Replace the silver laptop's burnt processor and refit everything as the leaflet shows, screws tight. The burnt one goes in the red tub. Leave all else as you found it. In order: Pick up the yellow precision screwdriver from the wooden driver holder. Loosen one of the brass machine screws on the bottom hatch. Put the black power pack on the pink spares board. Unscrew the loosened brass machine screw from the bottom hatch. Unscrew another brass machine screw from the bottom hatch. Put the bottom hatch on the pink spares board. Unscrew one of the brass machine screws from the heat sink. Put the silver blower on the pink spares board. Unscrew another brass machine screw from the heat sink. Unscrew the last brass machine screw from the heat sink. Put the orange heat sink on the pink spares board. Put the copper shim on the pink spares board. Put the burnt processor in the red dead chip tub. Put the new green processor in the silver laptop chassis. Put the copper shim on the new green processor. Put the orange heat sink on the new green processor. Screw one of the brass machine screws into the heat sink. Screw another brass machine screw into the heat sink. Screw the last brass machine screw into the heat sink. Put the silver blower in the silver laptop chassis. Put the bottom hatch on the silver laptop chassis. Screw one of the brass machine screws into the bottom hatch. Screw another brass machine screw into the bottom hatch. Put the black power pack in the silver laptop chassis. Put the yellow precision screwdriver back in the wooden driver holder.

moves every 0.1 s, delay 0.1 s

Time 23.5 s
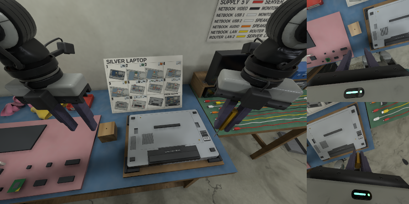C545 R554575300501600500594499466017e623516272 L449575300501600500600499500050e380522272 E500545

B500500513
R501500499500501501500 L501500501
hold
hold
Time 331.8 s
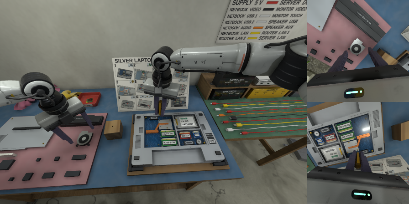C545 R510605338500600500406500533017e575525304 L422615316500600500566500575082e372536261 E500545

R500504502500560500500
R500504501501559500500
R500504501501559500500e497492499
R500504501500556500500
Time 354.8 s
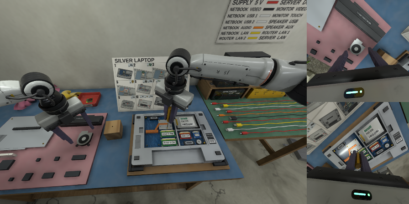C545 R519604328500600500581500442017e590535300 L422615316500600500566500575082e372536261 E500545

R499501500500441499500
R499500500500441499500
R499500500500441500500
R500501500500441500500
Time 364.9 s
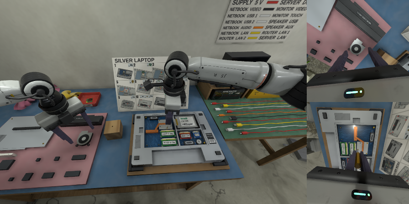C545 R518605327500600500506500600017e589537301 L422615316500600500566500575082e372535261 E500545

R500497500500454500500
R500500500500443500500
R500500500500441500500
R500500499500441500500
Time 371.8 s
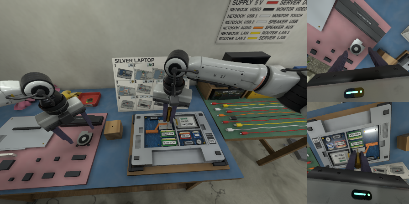C545 R518604327500600500401500516017e589540301 L422615316500600500566500575082e372536261 E500545

R501500500500441500500
R500500500500441500500
R500500500500441500500
R500500501500441500500
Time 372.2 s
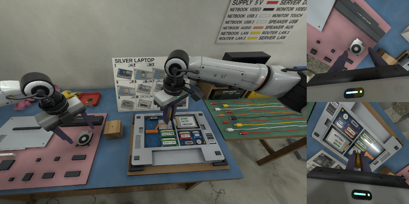C545 R519604327500600500426500433017e589540301 L422615316500600500566500575082e372536261 E500545

R501500501500441500500
R500501501500441500500
R500502500499445500500
R500504500499466500500
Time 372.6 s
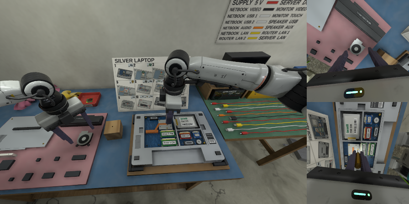C545 R519604327500600501506501400017e589540301 L422615316500600500566500575082e372536261 E500545

R500505500500492500500
R500506500500523500500e500500500
R500507500500547500500
R500507499500558500500
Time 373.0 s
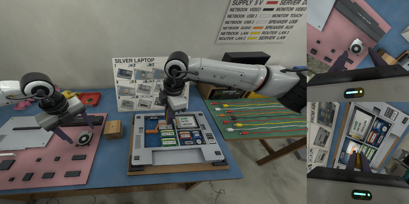C545 R519605328500600500521500402017e589540301 L422615316500600500566500575082e372536262 E500545

R501507499500560500500
R501505499500560500500
R501505499500560499500
R501505499499560499500
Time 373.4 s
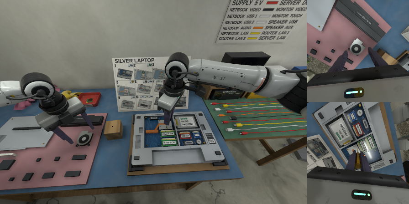C545 R519606327499600500448500415017e589541301 L422615316500600500566500575082e372536261 E500545

R501505500499561500500
R501505499500561500500
R501505499500560499500
R501505500499560499500e497501501
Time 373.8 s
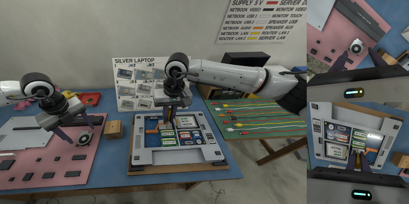C545 R518606327499600501400499499017e589542301 L422615316500600500566500575082e372536261 E500545

R501505500498560499500e497501501
R501505499499561499500e500501500
R501505499499561499500
R501505499499560500500
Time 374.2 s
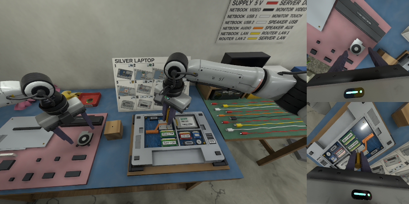C545 R518606328499600501436499577017e589542301 L422615316500600500566500575082e372536261 E500545

R501505499499556500500
R501505498498535499500
R501505498498513499500
hold
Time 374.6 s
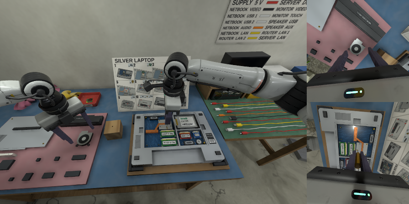C545 R518606328500600501505499600017e588542301 L422615316500600500566500575082e372536261 E500545

hold
R502500497
R502496497498497500500
R502495497498476499500
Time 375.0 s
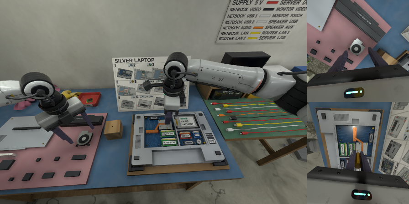C545 R518606328499600501507499600017e589542301 L422615316500600500566500575082e372536261 E500545

R502497497499453499500
R500499499500443500500
R500500500500441500500
R500500500500441500500
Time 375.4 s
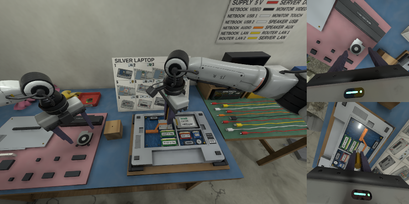C545 R519604327500600500451500587017e589541301 L422615316500600500566500575082e372536261 E500545

R501500499500441500500
R501500499500441501500
R501500500500441501500
R500500500500441500500
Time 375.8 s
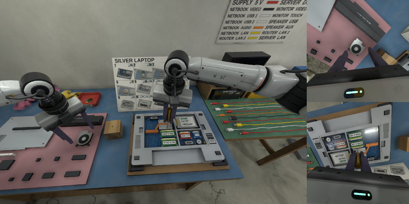C545 R519604327500600500404501527017e589541301 L422615316500600500566500575082e372536261 E500545

R501500500500441500500
R501500501500441500500
R501500501500441500500
R500500501500441500500
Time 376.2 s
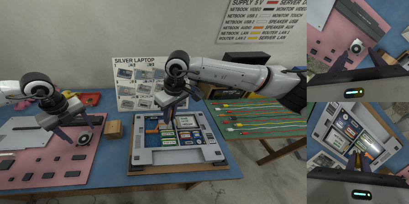C545 R519604327500600500426500433017e589541301 L422615316500600500566500575082e372536261 E500545

R500500500500441500500
R500501500500441500500
R500503501500445500500
R500504501499466500500
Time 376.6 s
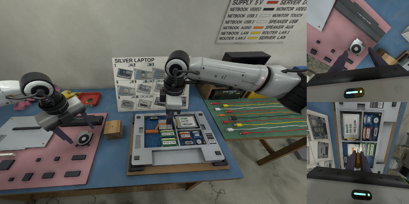C545 R519605327500600500506500400017e589540301 L422615316500600500566500575082e372536261 E500545

R500505500499492500500
R500506500500523500500e500500500
R499507500500547500500
R499508499500558501500
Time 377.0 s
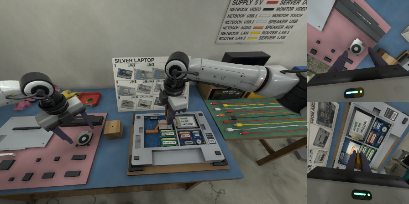C545 R519606328501600500521500402017e589541301 L422615316500600500566500575082e372536261 E500545

R499508499500560501500
R498508499500560501500
R498508499500561500500
R499508498500561501500
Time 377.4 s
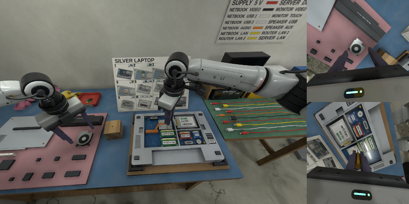C545 R519606327501600500439500421017e589541301 L422615316500600500566500575082e372536262 E500545

R500508499500561501500
R500508499500561501500
R500507500500562500500
R500507501499562500500
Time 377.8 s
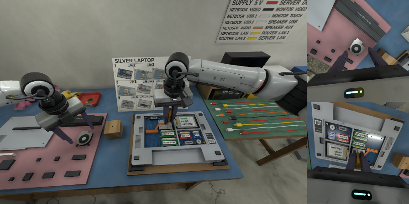C545 R519606327500600501400500497017e589542301 L422615316500600500566500575082e372536262 E500545

R500507501499561500500e499504500
R500507501500561500500e500501500
R500507501500561500500
R500507501500561500500
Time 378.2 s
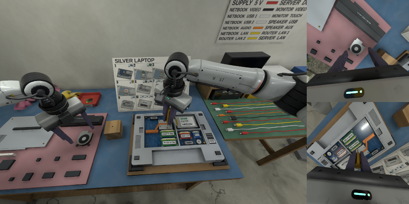C545 R518606327500600500435500576017e589543301 L422615316500600500566500575082e372536262 E500545

R500507500500557500500
R501507500500537500500
R501507500499515500500
hold
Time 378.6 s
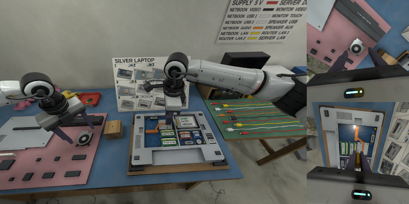C545 R518606327500600501504499600017e589544301 L422615316500600500566500575082e372536262 E500545

hold
R501501499
R501495499500497500500
R501494499500476500500
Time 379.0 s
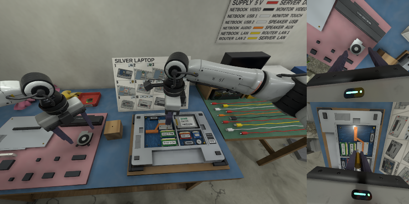C545 R519605327500600500506500600017e589544300 L422615316500600500566500575082e372536261 E500545

R500496499500454500500
R500500500500443499500
R500500500500441500500
R500500500500441500500
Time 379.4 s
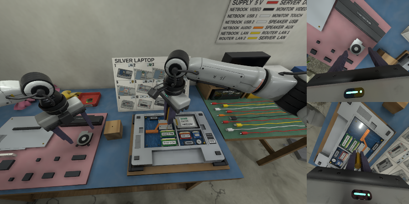C545 R519604327500600500441500581017e589543301 L422615316500600500566500575082e372536261 E500545

R501500499500441500500
R501500500500441500500
R501500500500441500500
R500500500500441500500
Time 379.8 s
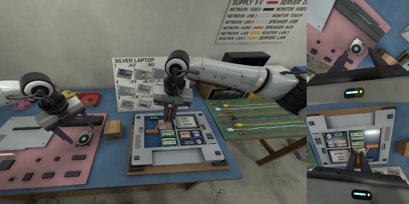C545 R519604327500600500400500505017e589542301 L422615316500600500566500575082e372536261 E500545

R500500500500441500500
R501500500500441500500
R501500500500441500500
R500500501500441500500
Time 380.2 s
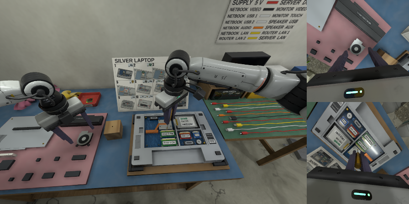C545 R519604327500600500434500425017e589541300 L422615316500600500566500575082e372536261 E500545

R500500501499441500500
R500501501499441500500
R500503501500445500500
R500505500500466500500
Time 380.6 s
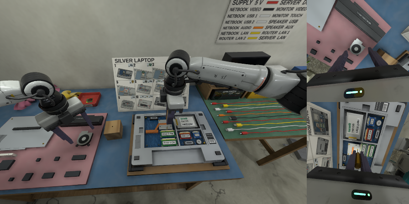C545 R519604327500600500516500401017e589541300 L422615316500600500566500575082e372536261 E500545

R501506500500492500500
R500506500500523500500
R500508501500547500500
R500508500500558500500
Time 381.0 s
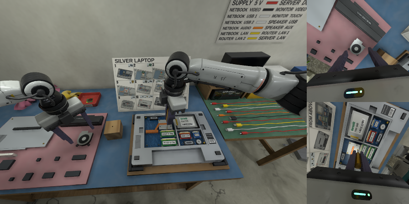C545 R519606328500600500511500401017e589542301 L422615316500600500566500575082e372536262 E500545

R499507499500560500500e500501500
R499507499500561500500
R499507498500561500500
R500507498500561501500
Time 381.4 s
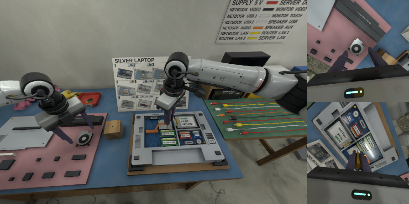C545 R519606327501600500439500421017e589542301 L422615316500600500566500575082e372536262 E500545

R500507499500561501500
R501507500499561500500
R501507500499561500500
R501507500500561500500
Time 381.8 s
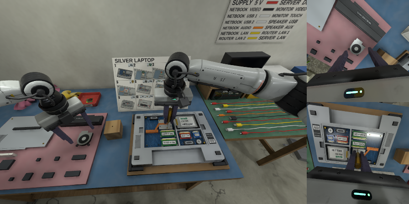C545 R519606327500600500400500509017e589543301 L422615316500600500566500575082e372536262 E500545

R500507501500562499500
R500507502499562499500
R500507501499561500500
R501507501500561500500
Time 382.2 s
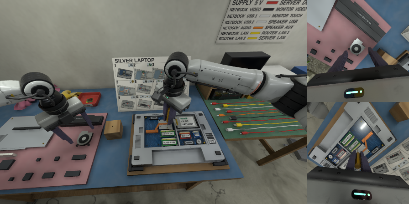C545 R519606327500600500445500583017e589544301 L422615316500600500566500575082e372536262 E500545

R501507500500557500500
R501507500500537499500
hold
R501507500499504500500
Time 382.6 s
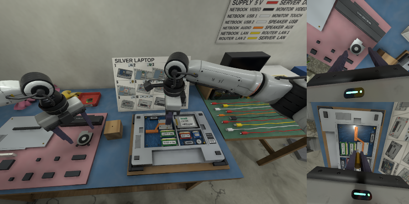C545 R518606327500600501505499600017e589546301 L422615316500600500566500575082e372536262 E500545

hold
R501506499
R501500499
R501495500500497499500
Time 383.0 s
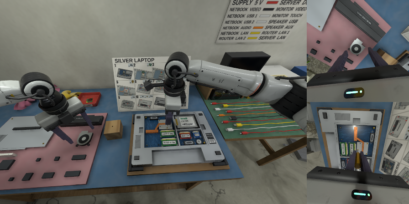C545 R518606327499600500506500600017e589546301 L422615316500600500566500575082e372536261 E500545

R501494500500476499500
R500497499500454500500
R500500499499443500500
R501500500500441500500
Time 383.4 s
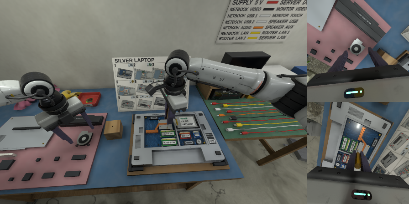C545 R519604327500600500461500592017e589544300 L422615316500600500566500575082e372535261 E500545

R500499500500441500500
R500499500500441500500
R500500500500441500500
R501501500500441501500
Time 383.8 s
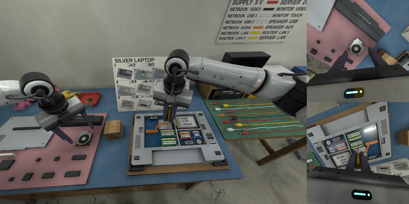C545 R519604327500600500407501537017e589543301 L422615316500600500566500575082e372536261 E500545

R501500500500441501500
R501500500500441500500
R501500500500441500500
R501500500500441500500
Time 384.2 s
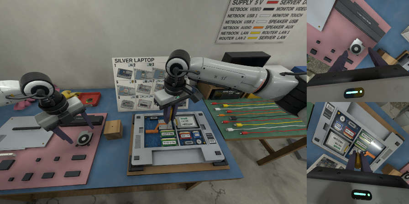C545 R519604327500600500419500442017e589543300 L422615316500600500566500575082e372536261 E500545

R501500500500441500500
R500500500500441500500
R500501501500441500500
R500502501500445500500
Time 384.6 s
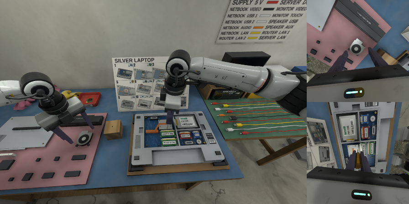C545 R520604327500600500494500400017e590542300 L422615316500600500566500575082e372536261 E500545

R500504501500466500500
R500506500500492500500
R500507500500523500500e500500500
R500506500499547500500
